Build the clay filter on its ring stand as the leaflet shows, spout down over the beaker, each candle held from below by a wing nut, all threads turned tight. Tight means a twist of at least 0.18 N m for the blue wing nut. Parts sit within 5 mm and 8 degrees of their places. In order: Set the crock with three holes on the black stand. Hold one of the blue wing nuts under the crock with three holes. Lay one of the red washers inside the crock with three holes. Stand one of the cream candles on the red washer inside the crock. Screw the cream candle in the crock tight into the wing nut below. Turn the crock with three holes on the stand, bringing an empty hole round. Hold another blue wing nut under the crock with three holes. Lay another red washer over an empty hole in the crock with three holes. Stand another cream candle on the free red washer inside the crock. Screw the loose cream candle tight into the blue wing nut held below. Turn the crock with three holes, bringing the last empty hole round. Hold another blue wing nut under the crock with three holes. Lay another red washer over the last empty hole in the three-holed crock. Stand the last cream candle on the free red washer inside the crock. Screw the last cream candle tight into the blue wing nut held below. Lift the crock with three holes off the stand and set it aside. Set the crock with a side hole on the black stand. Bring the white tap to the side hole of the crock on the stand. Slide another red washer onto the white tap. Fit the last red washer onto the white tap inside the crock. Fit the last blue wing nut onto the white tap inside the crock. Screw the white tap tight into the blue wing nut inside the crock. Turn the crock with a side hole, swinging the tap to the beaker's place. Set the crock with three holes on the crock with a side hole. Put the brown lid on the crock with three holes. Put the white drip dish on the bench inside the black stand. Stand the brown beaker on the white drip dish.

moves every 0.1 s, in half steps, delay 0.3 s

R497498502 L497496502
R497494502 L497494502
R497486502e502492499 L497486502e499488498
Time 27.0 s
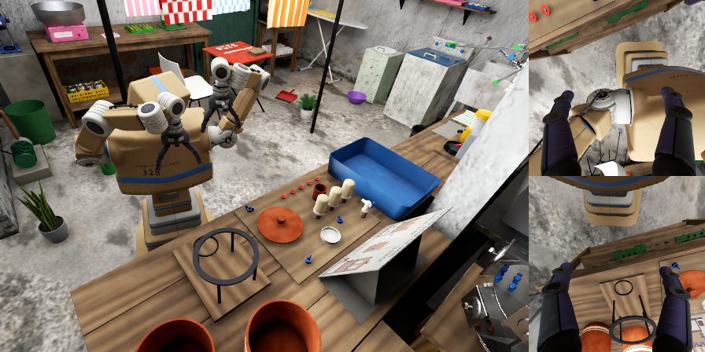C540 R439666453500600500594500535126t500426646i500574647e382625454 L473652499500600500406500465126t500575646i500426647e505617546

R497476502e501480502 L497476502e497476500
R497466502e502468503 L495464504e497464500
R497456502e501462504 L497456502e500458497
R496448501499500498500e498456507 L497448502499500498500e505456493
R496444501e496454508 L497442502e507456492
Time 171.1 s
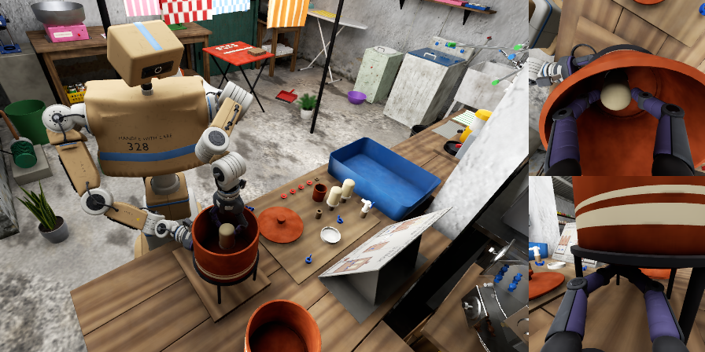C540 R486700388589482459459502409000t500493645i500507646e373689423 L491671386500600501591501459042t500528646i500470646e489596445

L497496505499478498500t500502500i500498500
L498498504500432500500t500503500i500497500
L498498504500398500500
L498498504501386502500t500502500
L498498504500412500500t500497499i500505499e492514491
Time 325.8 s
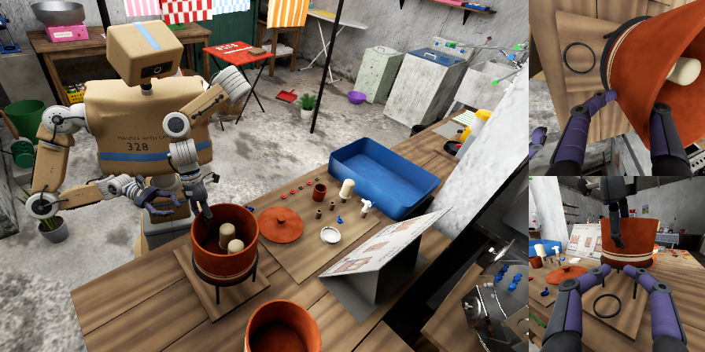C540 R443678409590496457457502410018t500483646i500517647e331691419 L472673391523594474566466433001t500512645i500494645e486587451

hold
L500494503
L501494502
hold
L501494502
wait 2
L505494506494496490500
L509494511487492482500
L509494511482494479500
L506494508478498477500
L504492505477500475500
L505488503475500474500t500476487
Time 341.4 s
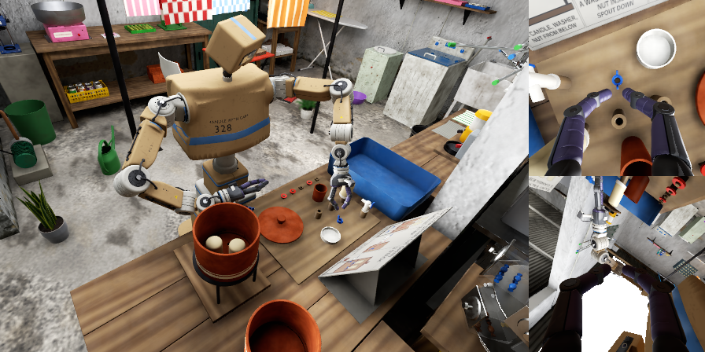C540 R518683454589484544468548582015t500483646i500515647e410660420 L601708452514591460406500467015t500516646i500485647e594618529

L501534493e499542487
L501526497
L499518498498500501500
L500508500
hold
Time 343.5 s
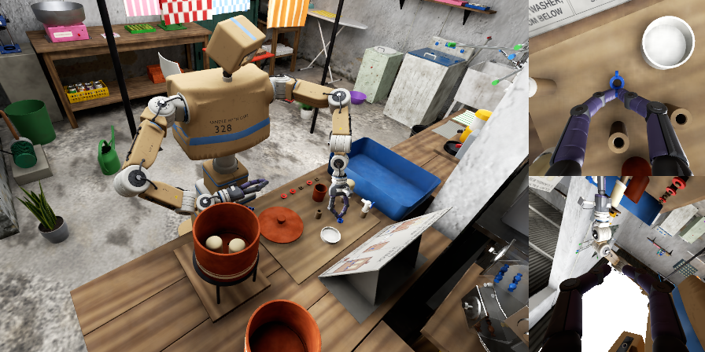C540 R518683454588484544468548582015t500484646i500515647e410660420 L601719449514591460406500467000t500507645i500493646e593627526

L493462503499506498500
L484428507499514498500
L459416516499528494500
L434420523500544489500
L415428530500554485500
L408438530498556481500
L405444532498560477500
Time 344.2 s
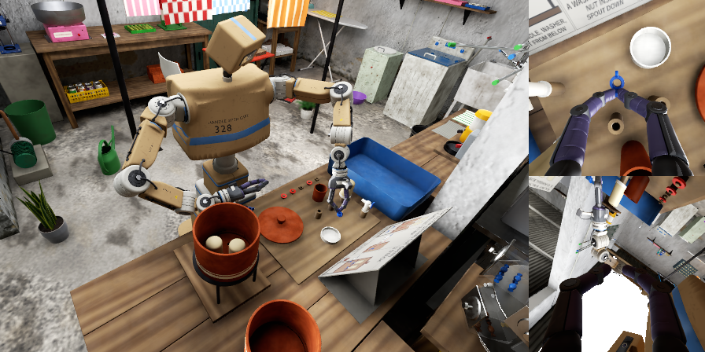C540 R518683454588484544468548582015t500483646i500515647e410660420 L595706451511590457402503481000t500507645i500493646e595616531

L405444532499562474500
L404444530500562471500
L402442531499564468500
L400442532497564464500
L399446530497560464500
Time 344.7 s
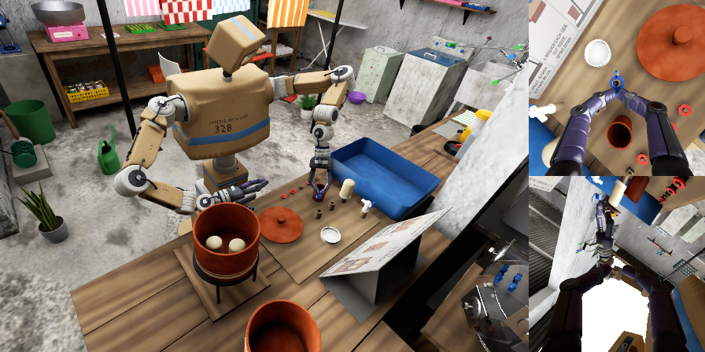C540 R518683454588484544468548582015t500484646i500515647e410660420 L572690459505587452408523532000t500507645i500493646e591603535

L397454524496556462500e425436470
L395464516497552464500
L405488499498538472500
L425508485499524483500
L457512487
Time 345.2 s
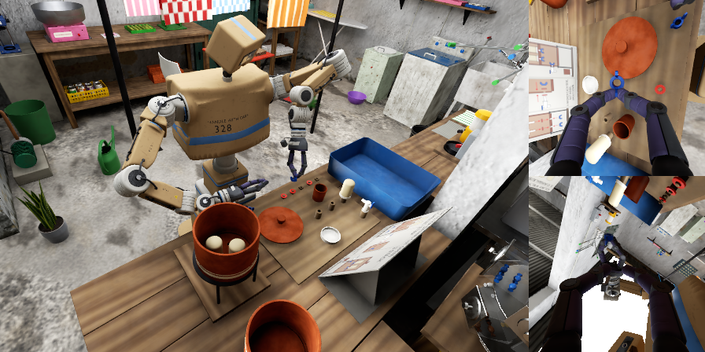C540 R518683454588484544468548582015t500483646i500515647e410660420 L543676465506584446453551573000t500507645i500493646e575586530

hold
hold
L502498504500500500500
hold
L499498503
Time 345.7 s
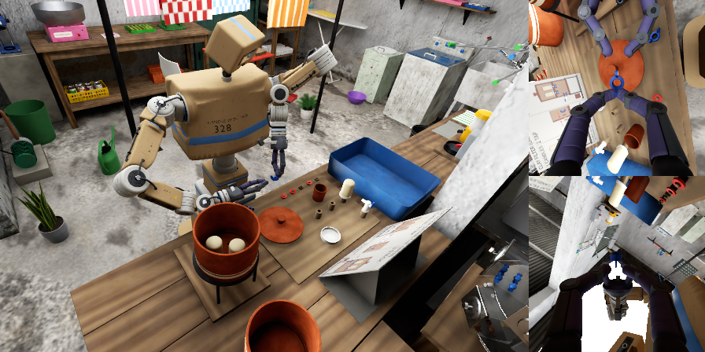C540 R518683454588484544468548582015t500483646i500515647e410660420 L533678463507583445465554577000t500507645i500493646e565586522

hold
hold
hold
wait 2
R512488512496506511500
R521478521492512521500e504456485
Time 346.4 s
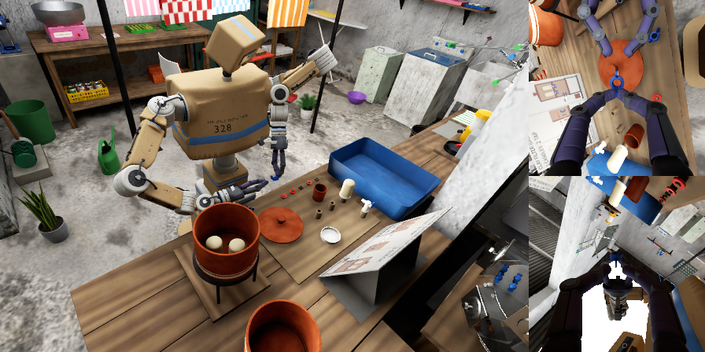C540 R518683454588484544468548582015t500483646i500515647e410660420 L533678463507583445465554577000t500507645i500493646e565586522

R526482523492512521500
R529488520493508514500
R519494513
R508496507499500503500
hold
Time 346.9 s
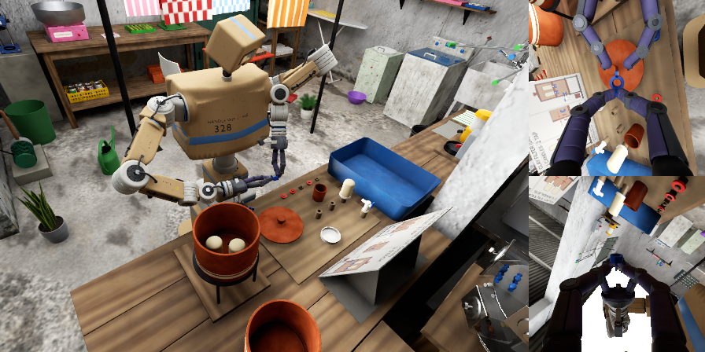C540 R523681457593497537468548582015t500483646i500515647e412653418 L533678463507583445465554577000t500507645i500493646e565586522

Rt500506500i500495500
hold
Rt500506500i500495500
Rt500506500i500495500
Rt500501500i500495500
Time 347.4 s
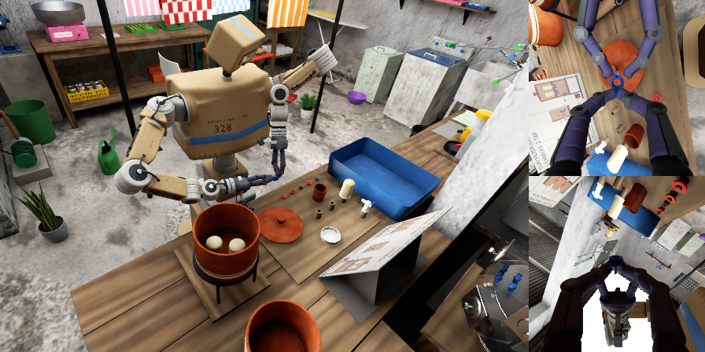C540 R524680458593499537468548582009t500488646i500513647e413653418 L533678463507583445465554577000t500507645i500493646e565586522

Ri500495500
Rt500503498i500498499
Rt500515493i500485492
Rt500525487i500472482
Rt500530482i500463473
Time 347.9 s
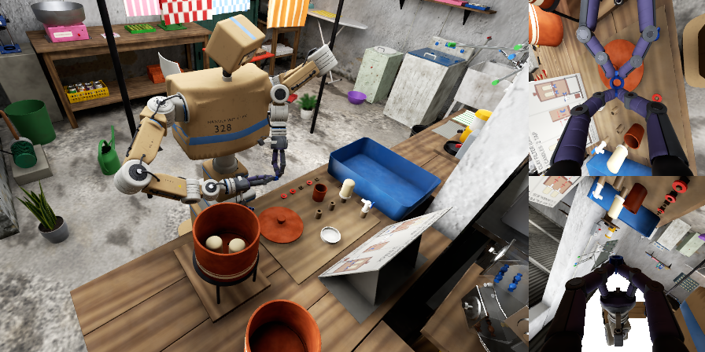C540 R524680458593499537468548582002t500489647i500508647e413653418 L533678463507583445466554577000t500507645i500493646e565586522

Rt500528483
Lt500479488i500534478
Lt500486493i500523487
Lt500513505i500495502
Lt500547507i500463507
Lt500564501i500437502
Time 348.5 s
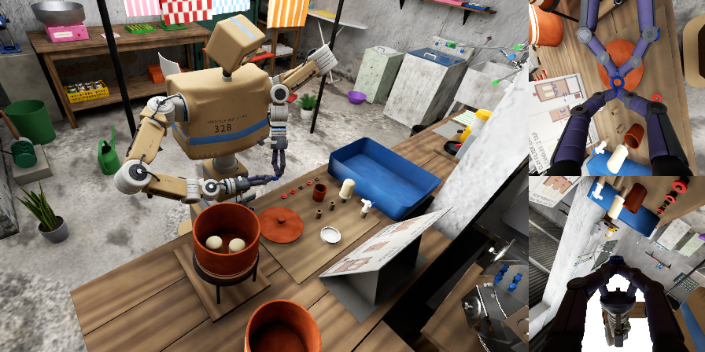C540 R524680458593499537468548582000t500493646i500507646e413653418 L533678463507583445466554577000t500507645i500493646e565586522

Lt500549497i500448500
Lt500526493i500464494
Lt500509496i500482494
hold
Lt500501500i500495498
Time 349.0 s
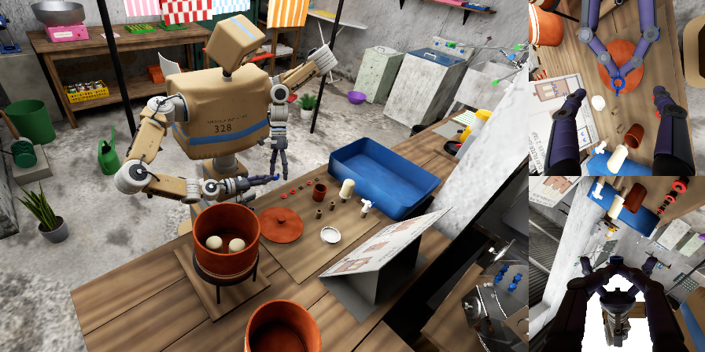C540 R524680458593499537468548582000t500493646i500507646e413653418 L533678463507583445465554577121t500571647i500434649e565586522

Lt500501500
Lt500501500
R496498500511500504500 L502490505500496504500t500490500i500511500
R486498498535502509500 L509476511500484511500t500488500i500512500
R482496499559502515500 L520474520501470517500t500489500i500511500
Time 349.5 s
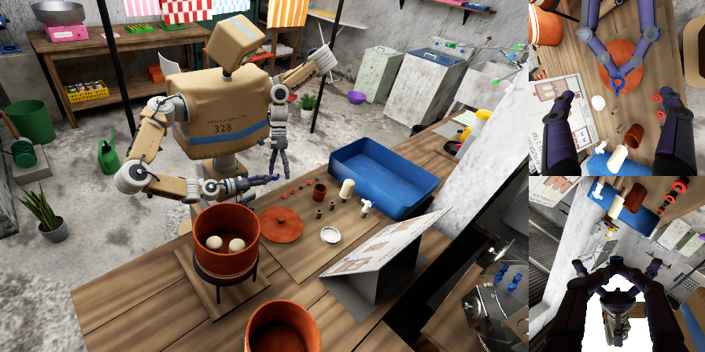C540 R524680458593498537468548582000t500493646i500507646e413653418 L533678463507583445465554577126t500574646i500427647e565586522

R492494506579502519500e491524509 L528492527501454526500t500492499i500510499
R502496510589502522500e502530510 L531510530501442532500t500494500i500511500
R508496514593502522500e505534511 L533518529502438534500t500495500i500511500
R508498512595500521500 L531518530502438534500t500494500i500512500
R508496512594500519500 L528518529501440532500t500493500i500512496e522510510
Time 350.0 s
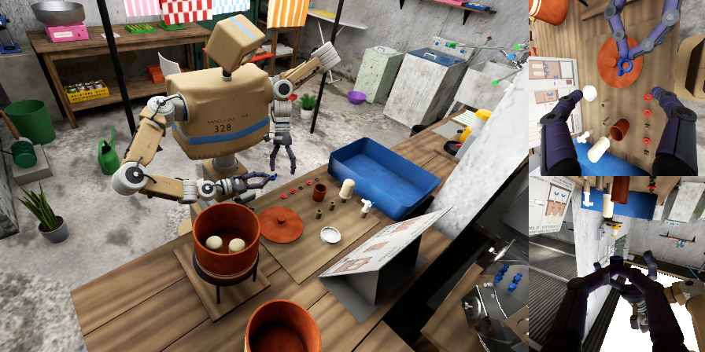C540 R522680458594491532467486593000t500493646i500507646e410658419 L539677468509585449430542557095t500557646i500446647e570585527

R508496512594500519500 L526518528502440530500t500492500i500512492
R506496513593500517500 L524516524502438530500t500492500i500513485
R505498511595500517500e506536519 L527516525502436530500t500492497i500511487
R507496510594500515500e508534518 L527516525502436530500t500492494i500509491
R508496512595500512500e509534520 L524516524502436528500t500492491i500503497
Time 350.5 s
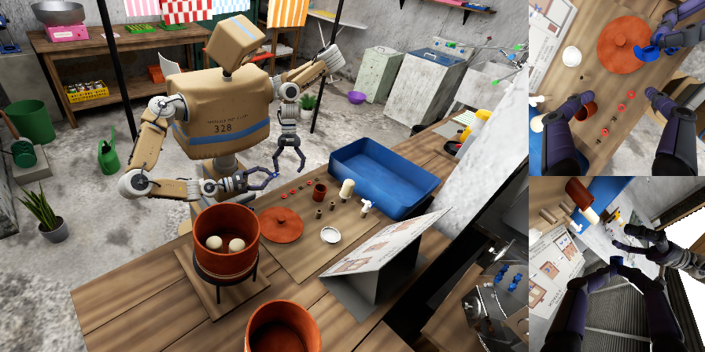C540 R524679460596485523474420555000t500493646i500507646e410668424 L546681474510589455403519515068t500548646i500463639e575587529

R508496512594500510500 L524518524502436528500t500490488i500502499
R507496510594500510500 L523516522503436525500t500489489i500501500
R507496510594502508500 L523516522503438525500t500492497i500504499
R506496513596502505500e512538527 L523516522503436525500t500497504i500512496e518512512
R508496512596502503500 L523516522502436523500t500505503i500500501
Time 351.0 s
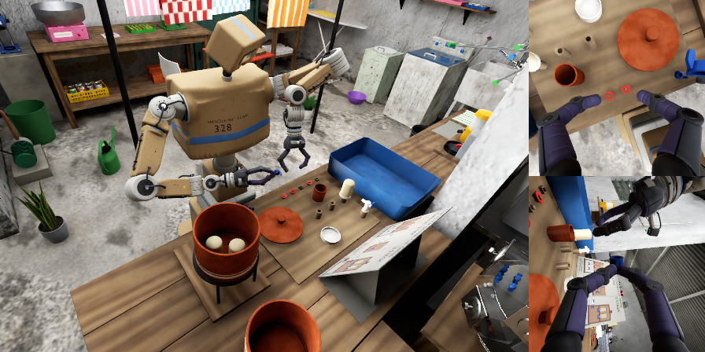C540 R526679462598482509485405474000t500493646i500507646e412677429 L552686480511592463409494458045t500533633i500471630e581591531

R508496512596504503500 L523514522504434523500t500501496i500497501
R507494510595506501500 L523514522504434523500t500499494
R507494510588506500500e521536537 L523516522503436521500t500496496
R507496510578506498500e524530533 L523516522504436518500t500499499i500505498
R504496509560506497500 L523516522506432517500t500499500i500499500
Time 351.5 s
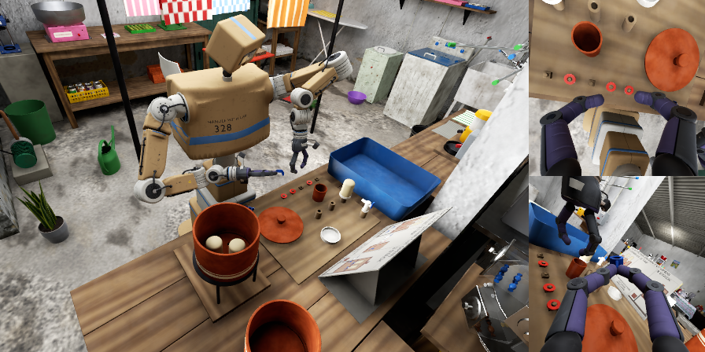C540 R528679464599486491486459410000t500493646i500507646e415687438 L559691486510595471452479415041t500531631i500473630e586594535

R501496506530504498500 L523516522506432517500
L523516522506434517500t500499500i500497501e516514512
L523516522505434515500e516516512
L524516524507432515500e516516512
L524518524507432515500e516520512
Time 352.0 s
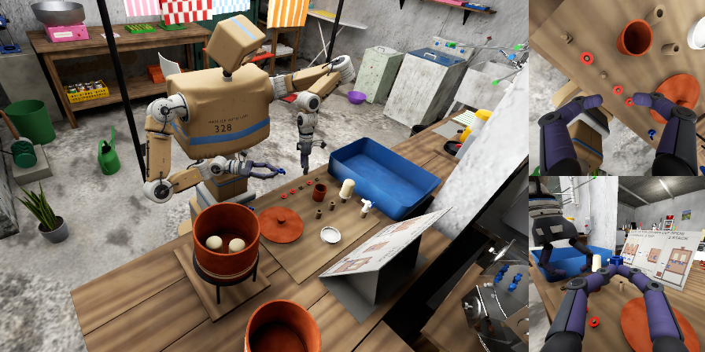C540 R530678465598490483482500402000t500493646i500507646e418692444 L566697492508598482518481404040t500529630i500472630e591598538

L525520522506432513500e516520512
L526522523508432512500
L524524524509432511500
L524526524509434509500e519540509
R498498501 L521530521510436507500e520544506
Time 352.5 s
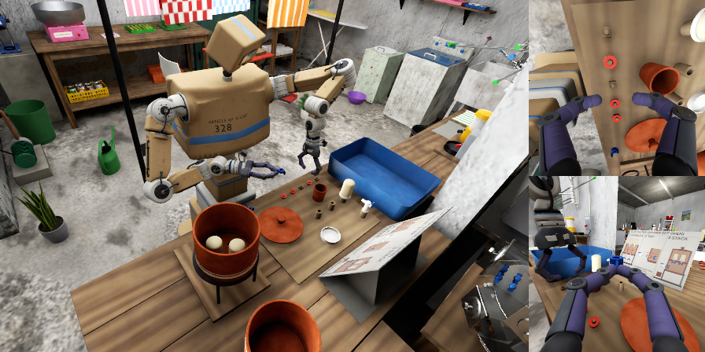C540 R529678465598490483482499402000t500493646i500507646e418692444 L572702498504600491569491428040t500529630i500472630e595604542

L515530515509446505500
L509524509506460504500
L502510504503480501500
L498500501
hold
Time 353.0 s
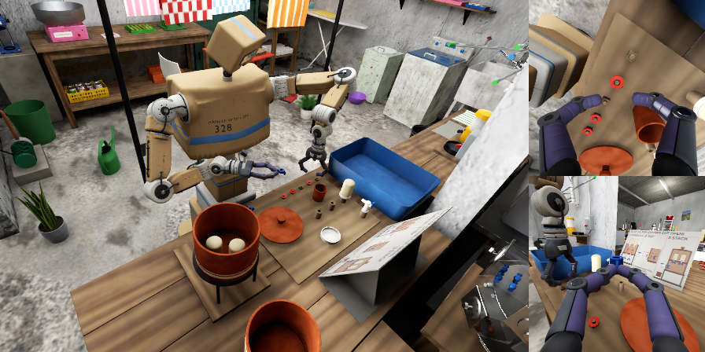C540 R530679465598490483482499402000t500493646i500507646e418693444 L577710502500600500596500471040t500529630i500472630e599612543

hold
hold
hold
hold
R496498500
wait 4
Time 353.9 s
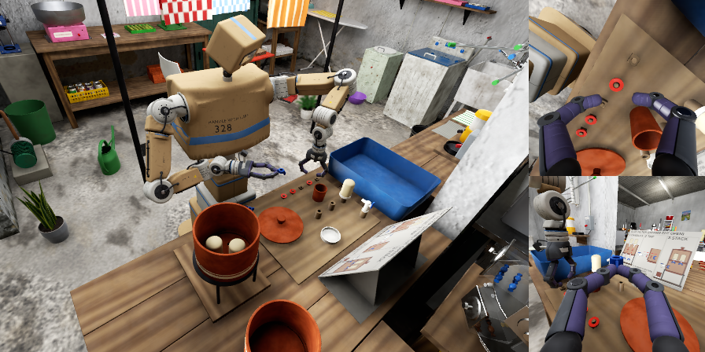C540 R529679465598490483482499402000t500493646i500507646e418693444 L577710502500600500596500473040t500529630i500472630e599613543

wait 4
L496518500
L495540498
L497548497
L497540499
L498530501
L497522503
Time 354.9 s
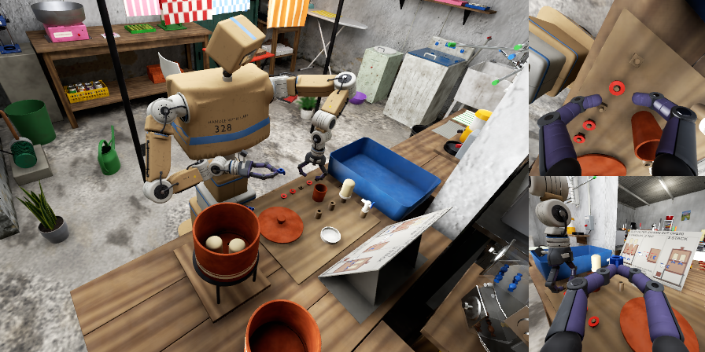C540 R529679465598490483482499402000t500493646i500507646e418693444 L577717502500600500596500473040t500529630i500472630e600617540

hold
L498502501
hold
Lt500494500i500505500
hold
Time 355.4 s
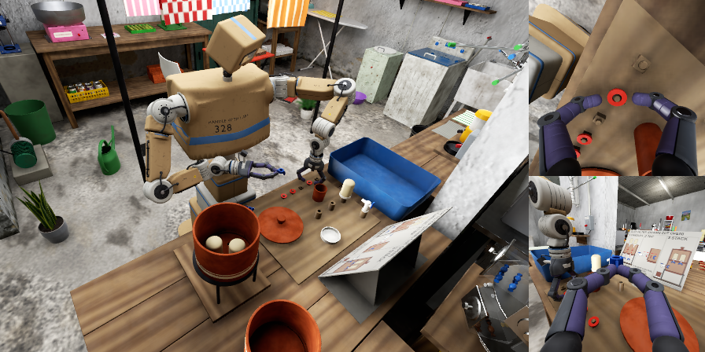C540 R529679465598490483482499402000t500493646i500507646e418693444 L577723502500600500596500473040t500528630i500472630e600621539

hold
Lt500498500i500505500
Lt500499500i500505500
Lt500498500
Lt500497500i500505500
Lt500496500i500505500
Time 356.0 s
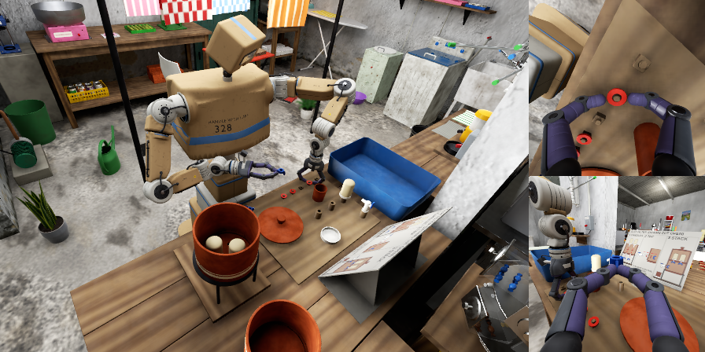C540 R529679465598490483482499402000t500493646i500507646e418693444 L577723502500600500596500473027t500522630i500479630e600621539

Lt500496500i500505500
Lt500500499i500502499
Lt500498498i500505497
hold
Lt500496499i500505498
hold
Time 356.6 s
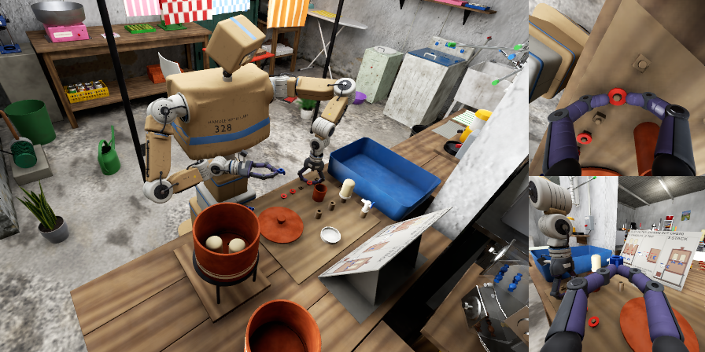C540 R529679465598490483482499402000t500493646i500507646e418693444 L577723502500600500596500473021t500520630i500483630e600621539

hold
L498494501
L498490501
L498488501
L496488502
L496488502
L498482501500502500500
L499458494499512498500
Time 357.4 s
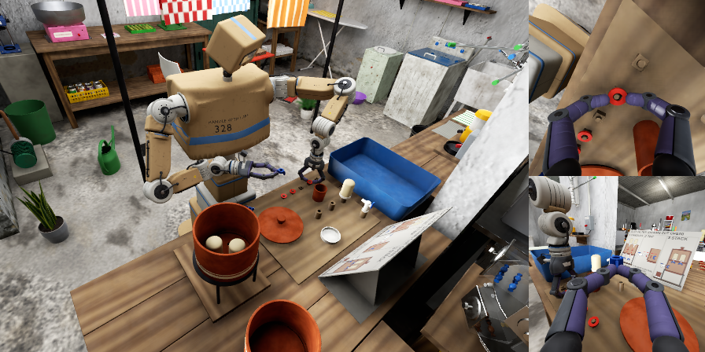C540 R529679465598490483482499402000t500493646i500507646e418693444 L577721502500600500596500473021t500520630i500483630e600620540

L500430485501528497500
L499412470500556496500
L501410453499576494500
R498496501501500502500 L500412445499586494500
L501416445500590491500
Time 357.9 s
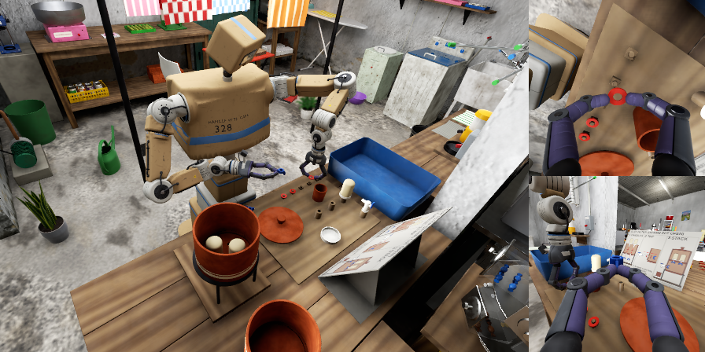C540 R529679465598490483482499402000t500493646i500507646e418693444 L577706497502600499585498447020t500520630i500483630e598612540

L502420446499592492500e461446480
Rt500526484i500463473 L502424451499590492500e462450484
L502424451499590492500e462452489
L502428451498590490500
L502428451498590490500
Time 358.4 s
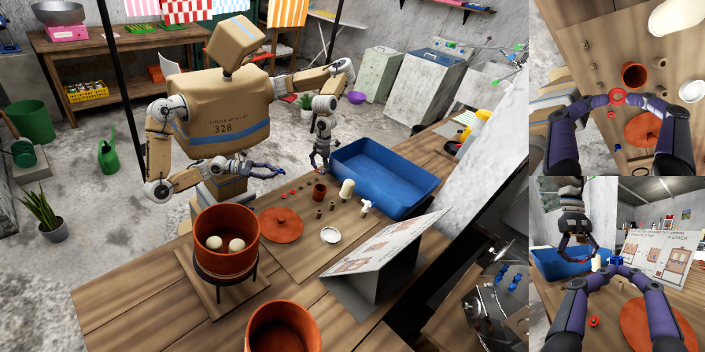C540 R529678465598491482482499402000t500493646i500507646e418692444 L578685483507600495519493402020t500520630i500483630e589597536

L501426453496590491500
L502424451495590489500
L504422450494590487500
L503422448493588485500
L503420448493586484500
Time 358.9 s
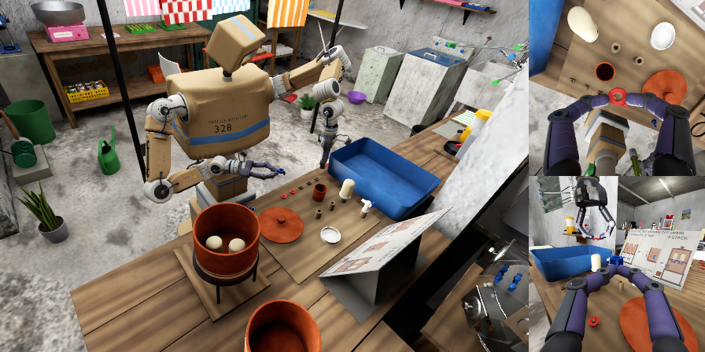C540 R529678465598491482482499402000t500493646i500507646e418692444 L579668471507599487448493415020t500520631i500483630e579587534

L502424451493578485500e463484481
L503434457494564487500e472496477
L502462475494536492500e486502484
L500484491498514496500
L499496503
